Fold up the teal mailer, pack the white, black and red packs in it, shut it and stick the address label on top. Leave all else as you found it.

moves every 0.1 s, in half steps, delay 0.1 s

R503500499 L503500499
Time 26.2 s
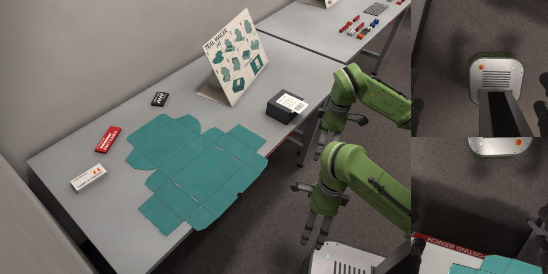C547 R595687415500600500465500406126t518426647i518574647m482574647r482426647e666652403 L570689347500600500535500594126t518574647i518426647m482426647r482574647e632653309

hold
hold
R500498500 L500498500
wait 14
R501498510504498500500 L495498492498500503500t500499500i500501500m500501500r500499500
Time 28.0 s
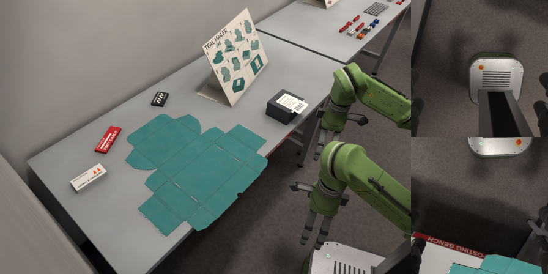C547 R595687415500600500465500406126t518426647i518574647m482574647r482426647e665652403 L570689347500600500535500594126t518574647i518426647m482426647r482574647e632653310

R497492562531486500500t500506500i500494500m500494500r500506500e492508502 L457492459480500520500t500494500i500506500m500506500r500494500e492512505
R490484617558474499500t500512500i500489500m500489500r500511500 L416484423461500539500t500488500i500512500m500512500r500488500
R486466645573468494500t500511500i500489500m500489500r500511500 L393468407450500549500t500489500i500511500m500511500r500488500
R484446646577468490500t500509499i500489499m500489499r500510499 L393450407446500551500t500491500i500511500m500511500r500489500
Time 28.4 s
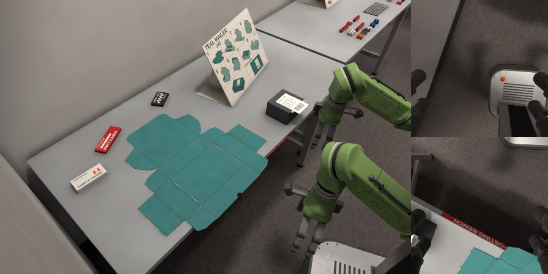C547 R593684436499595532480531407111t518437647i518563647m482563647r482437647e663654403 L555686333478595478532528590110t518563647i518437647m482437647r482563647e630656311

R485426637580468486500t500506500i500489500m500489500r500511500 L399432413445502553500t500494500i500511500m500511500r500489500
R482408626580466482500t500505500i500489500m500489500r500511500 L405414419445504553500t500495500i500511500m500511500r500489500
R480390610580468477500t500505500i500488500m500488500r500512500 L414398429445504553500t500495500i500511500m500511500r500489500
R478376595583470474500t500507500i500489498m500489498r500511498 L421384441445506553500t500493500i500511497m500511497r500489497
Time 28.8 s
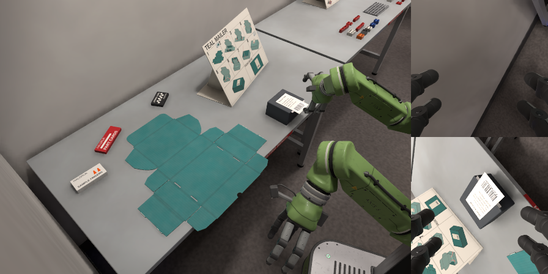C547 R589665464497564576506576436090t518444647i518550647m482550647r482450647e660657404 L533669315448567447516568571090t518555647i518450647m482450647r482550647e626659313

R472366574580470470500t500508500i500489493m500489493r500511493 L431374459444510552500t500492500i500511493m500511493r500489493
R466356557581472466500t500509500i500488487m500488487r500512487 L439364473442512551500t500492500i500512487m500512487r500488487
R461352535584474461500t500509497i500490486m500490486r500511486 L449356491440514550500t500491497i500510487m500510487r500490487
R456350513585478459500t500509493i500496493m500496493r500504493 L458354507440516547500t500491493i500504493m500504493r500496493
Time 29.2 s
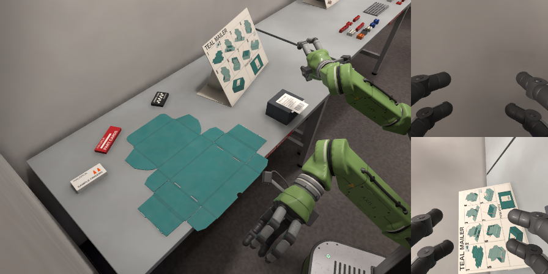C547 R581635477489516598536593489063t518455646i518534635m482534635r482466635e657659404 L519640309428521434492592538063t518545646i518466635m482466635r482534635e624662314

R460350489584484456500t500509490i500498496m500498496r500502496 L471354524436516545500t500491490i500502496m500502496r500498496
R464348470587492453500t500507490 L484356537434514541500t500492490i500501498m500501498
R467354448590498451500t500504494 L500358552429510538500t500496494
R463366432591504449500t500502495 L511364566424508537500t500498495
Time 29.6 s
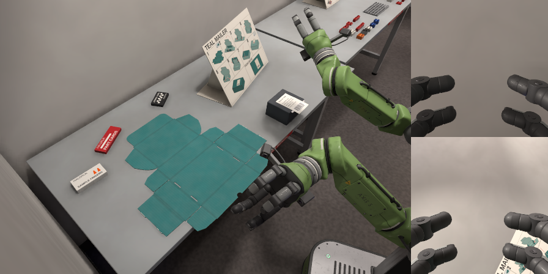C547 R573603472479463591563566541051t518465635i518532631m482532631r482468631e655659404 L515609316423471443467594496050t518534635i518468631m482468631r482532631e621663316

R454384412591510446500t500503496 L518376584419508534500t500498496
R446402402590514443500t500503501i500494498m500494498r500506498 L520392603417506530500t500497500i500505498m500505498r500495498
R436430396590518441500t500500502i500500499m500500499r500500499 L521414620413504525500t500500502i500501500m500501500r500500499
R428454393589522438500t500501500i500499500m500499500r500501500 L517436634407502519500t500499500i500501500m500501500r500499500
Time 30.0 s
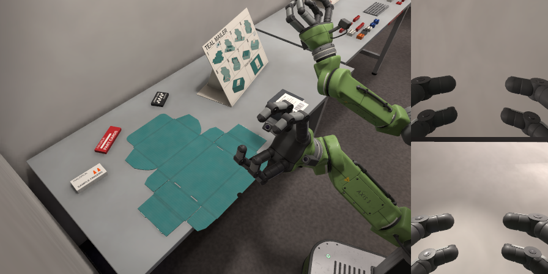C547 R559580449460425553584494554046t518467634i518530630m482530630r482470630e653660405 L519583341433428481448564443046t518533634i518470630m482470630r482530630e619664317

R419484399584526437500t500500497i500503501m500503501r500497501 L509470643405500511500t500500497i500498501m500498501r500502501
R414506408581528435500t500501497 L498500645404498503500t500499497
R406538424577528430500 L478538635407498493500
R403560441574530428500 L461566622414500483500i500499500m500499500r500501500
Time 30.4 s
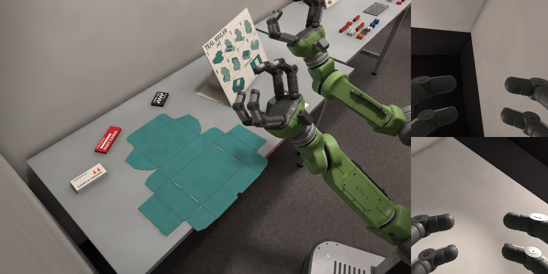C547 R539584431432430523573434515047t518468631i518532631m482532631r482468631e651660405 L516586371433431527449516415047t518532631i518469631m482469631r482531631e618664318

R410580462566530428500 L451592597423498473500
R421586476561528430500 L451602573431496466500
R444580491546520442500e494494501 L462590545449498468500
R466566505528512456500e492502502 L475568517468498473500e505460496
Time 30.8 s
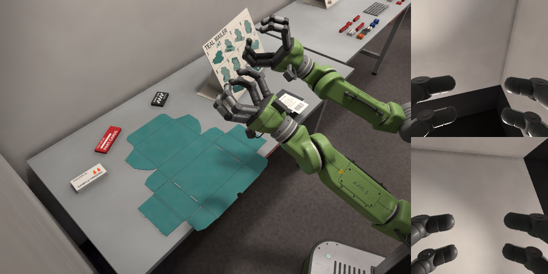C547 R524601427411458515538411475047t518469631i518532631m482532631r482468631e650657405 L506606385421463548452491413047t518532630i518468630m482468631r482532631e620652317

R477556514515510465500e496498502 L477556502477498476500e494498501
R479556515513508468500e496492502 L473556497482496477500e490512505
R479554518513508468500e493492503 L475554498483496475500
R484580537518512452500e492496505 L467578481477494464500
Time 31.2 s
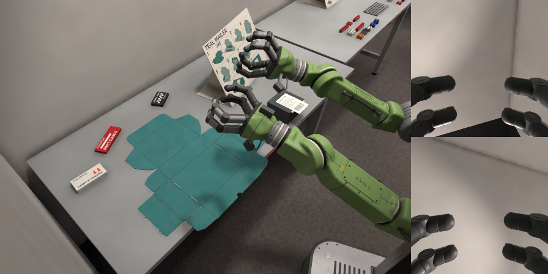C547 R519614431404479518514408464047t518469631i518532631m482532631r482468631e650656406 L500618385415484549452487413047t518532630i518468630m482468631r482532631e618651317

R490608560525516438500 L457606459472490454500
R503630573524512428500 L462626440474488443500
R518636573519506425500 L470628431480488435500
R537634566515500424500e481502519 L486626425484488431500
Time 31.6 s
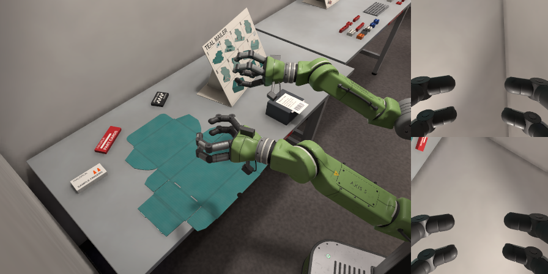C547 R519639445405518524472418451047t518469631i518532631m482532631r482468631e648654408 L493643374413522543454491412047t518532630i518468630m482468631r482532631e616648317

R554634560514492421500 L504622419483490430500
R574626556515484420500 L523618411481490429500
R591614548514474419500e481488526 L539608404481492429500
R610602536510458421500 L557594401485496427500
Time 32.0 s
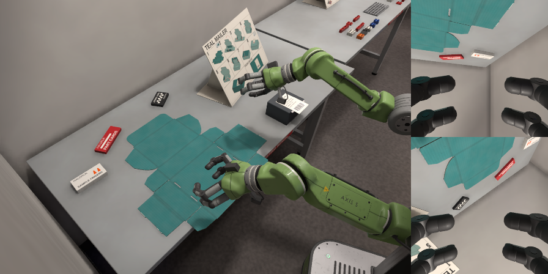C547 R534667456426564519440450438047t518469631i518532631m482532631r482468631e645654412 L497669355432566533459503409047t518532630i518468630m482468631r482532631e612647315

R627588528506442423500 L574580398490500423500
R638568528504428429500 L582560389488504426500
R641544535505418439500e480488547 L579540382485508434500
R601522528502440459500 L554520414489508458500
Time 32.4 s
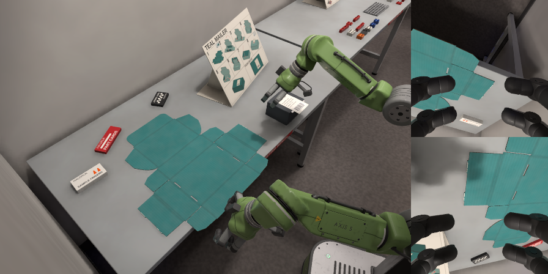C547 R562683462461592496461480410047t518469631i518532631m482532631r482468631e644650419 L514683333473593527462516409047t518532630i518468630m482468631r482532631e605644312

R543508515500472481500 L523506463494504480500
R508502503500494493500 L507502493497502493500
R501498498
hold
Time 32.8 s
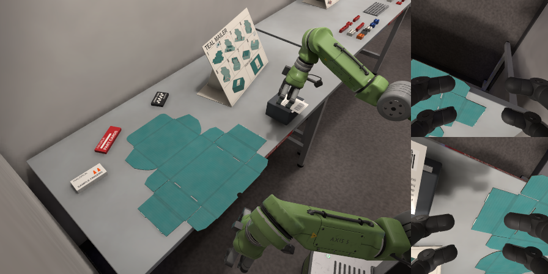C547 R568684464470595492470483406047t518469631i518532631m482532631r482468631e643650422 L517685328482595525461517409047t518532630i518468630m482468631r482532631e603642311

hold
hold
L503498499
R503500499 L504498500
R504498498
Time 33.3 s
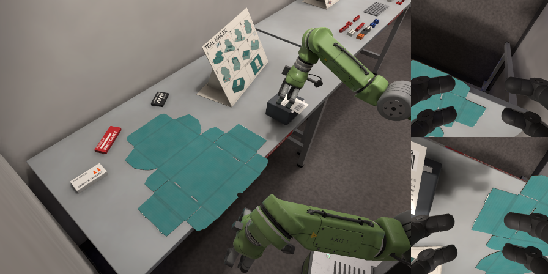C547 R568684464470595492470483406047t518469631i518532631m482532631r482468631e642650422 L517684328482595525461517409047t518532630i518468630m482468631r482532631e603642311

R504498498
hold
hold
B501501499
B505507494
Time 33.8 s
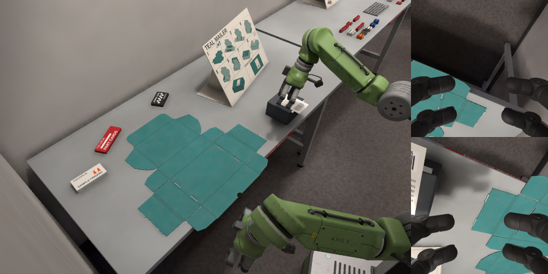C547 R568684464470595492470483406047t518469631i518532631m482532631r482468631e643650421 L517684328482595525461517409047t518532630i518468630m482468631r482532631e603643311

B511517485
B518527476
B524535469
B530543463
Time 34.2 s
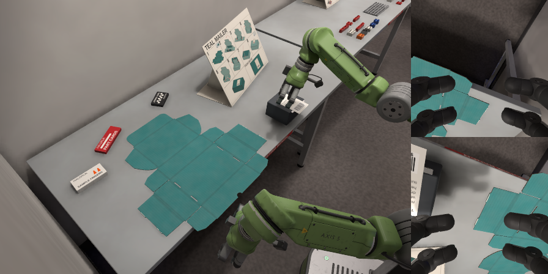C547 R566684463469595494464483408047t518469631i518532631m482532631r482468631e637650416 L507684331483595526456516412047t518532630i518468630m482468631r482532631e591643308

B534549457
B538553453
B539554451
B540555450
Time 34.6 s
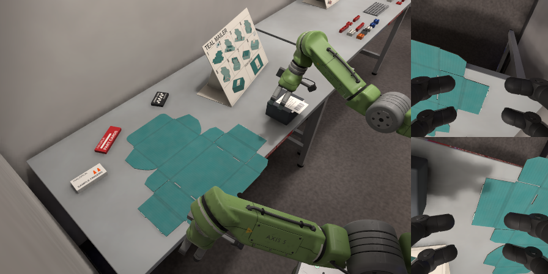C547 R560684461469595498454483413047t518469631i518532631m482532631r482468631e624650405 L486684336487595528446517418047t518532630i518468630m482468631r482532631e564643304

B539554451
B536551454
B532546459
B528539465
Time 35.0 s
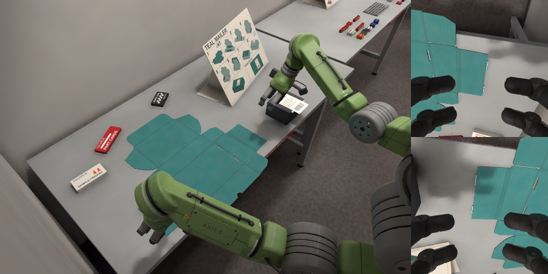C547 R552684460469595503441483421047t518469631i518532631m482532631r482468631e610650396 L460685348492595529434517427047t518532630i518468630m482468631r482532631e537643304

B522532472
B515523480
B508513488
hold
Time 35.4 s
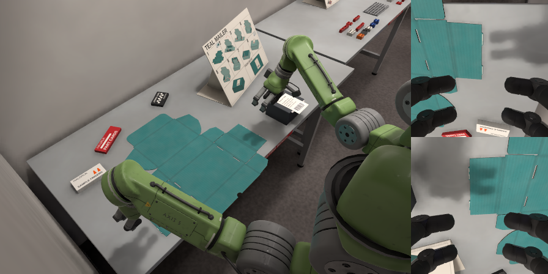C547 R549684460470595505436483425047t518469631i518532631m482532631r482468631e603650392 L450685354493595530430517431047t518532630i518468630m482468631r482532631e524642305

hold
hold
hold
hold
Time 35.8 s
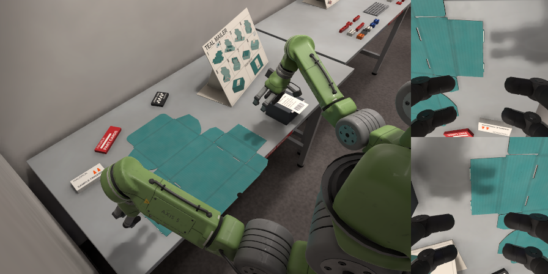C547 R551684460469595505436483425047t518469631i518532631m482532631r482468631e603650392 L452684354493595530429516431047t518532630i518468630m482468631r482532631e524643305

hold
hold
hold
hold
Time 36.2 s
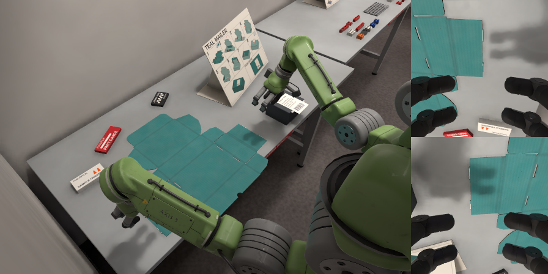C547 R549684460470595505436483425047t518469631i518532631m482532631r482468631e603650392 L451685354493595530429517431047t518532630i518468630m482468631r482532631e524643305

hold
R490542501495500492500e499498502 L503542514493500493500e483524515
R475586503489500484500e491494506 L501586529486500489500e470540528
R466608505487500480500e483492513 L500608538481498485500e466536535
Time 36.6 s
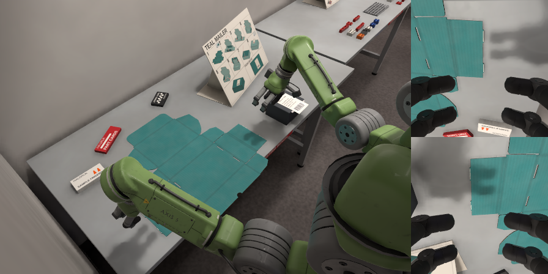C547 R548693460474597501435484426047t518469631i518532631m482532631r482468631e601649394 L452693357497597525430516430047t518532630i518468630m482468631r482532631e521647308

R467604507487500480500 L500604538482498487500
R471602505486500481500 L505600534482498487500
R476598501489500484500 L507596530486500489500
R484582499495500490500 L506580520491500492500
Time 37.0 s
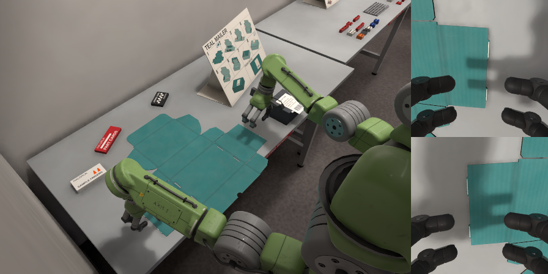C547 R542712461487599491434485427047t518469631i518532631m482532631r482468631e592649402 L451712363507599513432514428047t518532630i518468630m482468631r482532631e513651316

R494564498499500494500 L505564508
R499542497 L504542500
R502524497 L504524498499500502500
R501508498 L501510498
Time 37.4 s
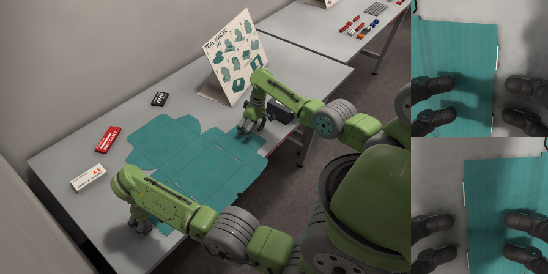C547 R541725461491599490433486427047t518469630i518532631m482532631r482468630e590652404 L452725365510599510433514428047t518531630i518468630m482468631r482532630e511653318

hold
Lt500501501
Rt500499501 Lr500501501
R499504497 L503504499
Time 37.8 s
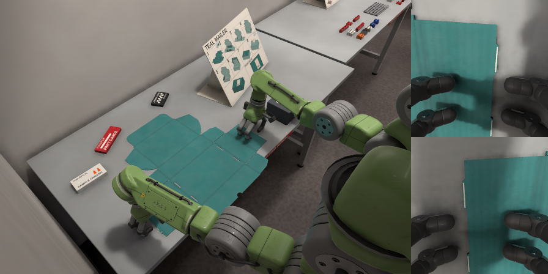C547 R541725461491599491433487427047t518469630i518532631m482532631r482469630e590652404 L452725365509599510432513427047t518531630i518468630m482468631r482531630e511653318

R492502490r500499501 L507502507
R484502485 L515500514501498498500t500502501
R484502485t500499501 L516500515t500501501r500501501
R490502486 L512502510r500501501
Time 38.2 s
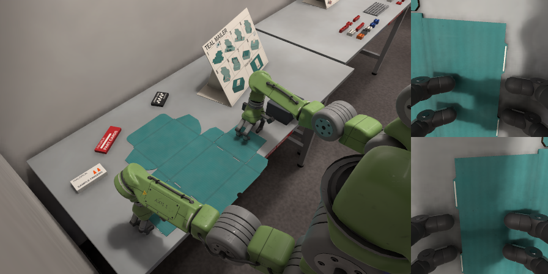C547 R538725460491599491433487427048t518468630i518532631m482532631r482468630e589652404 L454725368509599510433513427048t518532630i518468630m482468631r482532630e512653319

R495502490 L508502505
R498502492 L508502503t500500501
Lr500500501
R499502494 L504502500
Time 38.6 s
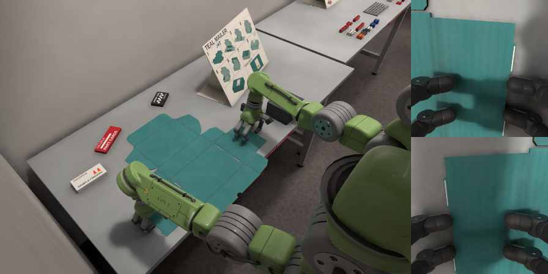C547 R538724459491599491433487427049t518466631i518532631m482532631r482467631e589652403 L454724368509599510433513427049t518534631i518468630m482468631r482533631e512653319

R499498494t500502500r500502501 L504498500t500498500
R499492494 L504492500r500498500
R499488494t500503500r500503500 L504488500t500497500
R500484496t500503499 L504484500t500496499
R500488496t500504499r500504499 Lr500497499
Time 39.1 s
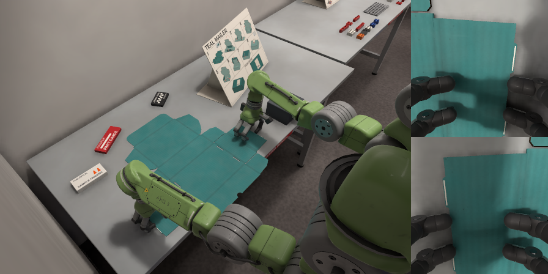C547 R537723458491599490433487427050t518466632i518532631m482532631r482466632e589652403 L454723368509599510433513427050t518534632i518468630m482468631r482533632e513653319

Rt500504498 Lt500495498
Rt500504498 Lt500495498r500497499
Rr500504499
R499500494t500505499r500504498 L503498499t500495499r500497499
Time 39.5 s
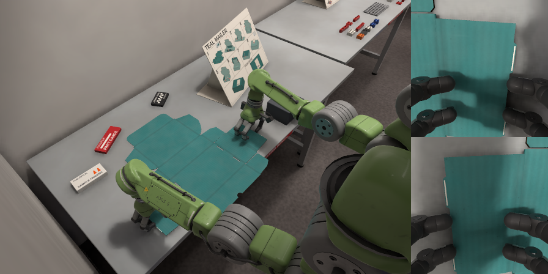C547 R538722458491599490433487427049t518466631i518532631m482532631r482467631e589651403 L455722368509599510433513427049t518534631i518468630m482468631r482533631e513652319

R499498483 L502498489t500494499
R499498468499502502500t500505500 L501498479502502501500r500496499
R498498461r500504499 L501498472
R498498461 L502498475t500494499
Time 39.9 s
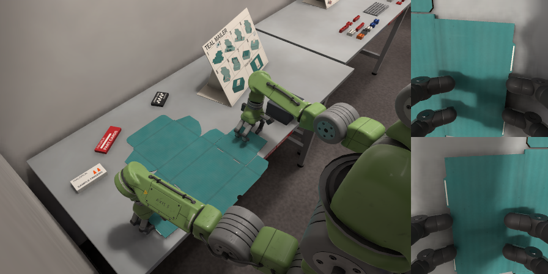C547 R538722454490599490432486428049t518467632i518532631m482532631r482467631e591652399 L454722365509599510432513428048t518533632i518468630m482468631r482532631e514653317

R495492471r500505499 L504492486501500498500t500494500
R492486483 L507486500
R489480488t500506499 L511480509
R488476485r500506498 L515476514
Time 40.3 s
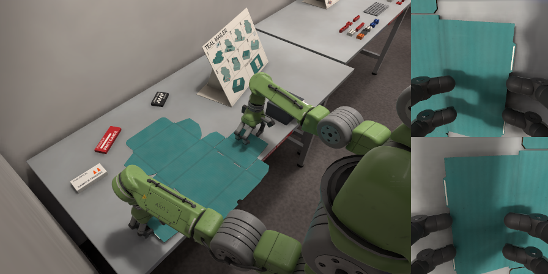C547 R537719451491599491432487428050t518466633i518532631m482532631r482467631e592652397 L454719363509599510432513428052t518536634i518468630m482468631r482530630e514652316

R486472481t500507499 L518472516r500501500
R482470479t500508499r500503499 L520470520t500489497
R480472476r500498501 L522472521
R478476474t500512498r500497501 L524476522t500486497
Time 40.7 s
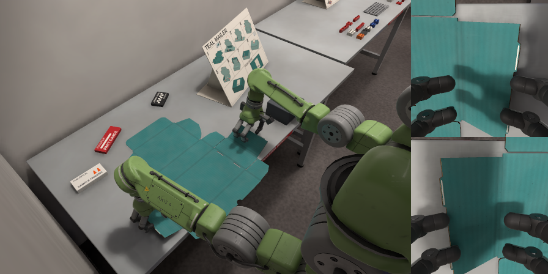C547 R535713448491599491433487427054t518462634i518532631m482532631r482471630e591649396 L456713365508599509432513428053t518538634i518468630m482468631r482531630e515650317

R478484474r500497501 L526484523t500486497r500501500
R478490474t500514497 L526492523t500486497
R482498477t500513498 L522498521
R486504481t500510499 L516504515t500492501
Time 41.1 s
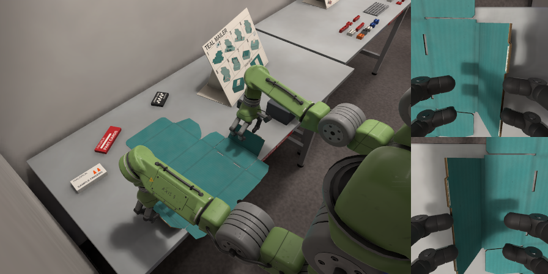C547 R531708445491599491433487427044t518472630i518532631m482532631r482469631e590647394 L460708369508599509432513428041t518525628i518468630m482468631r482531630e517648318

R491508487 L509506508t500498503
R495508492497502501500t500500503 Lt500502504
Rt500497504 Lt500505504
R502508497t500496504 L503508499t500506504
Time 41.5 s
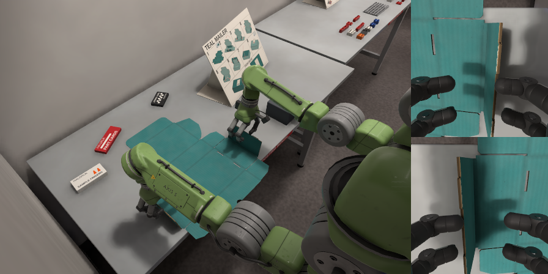C547 R530708444491599490432487428039t518477629i518532631m482532631r482469631e589647394 L461708370509599510432513428038t518523628i518468630m482468631r482531630e517647318

R507502504t500495504 L497502493t500507504
R514496511t500495503 L490494486t500506503
R516482515t500495502 L486482481t500505502
R518468513 L486468481
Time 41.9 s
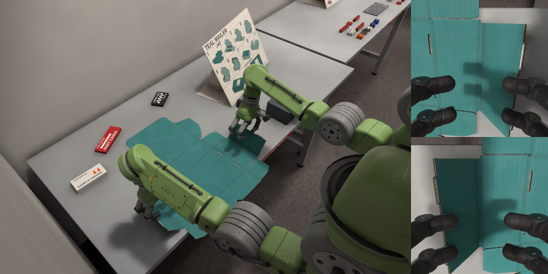C547 R532706447491599490432486428046t518470632i518532631m482532631r482469631e590646395 L458706368510599510432514428046t518531632i518468630m482468631r482531630e516647317

R514452509t500497499 L492452486t500502499
R509448501 L500448493
R503462499 L502462497
Rt500500499
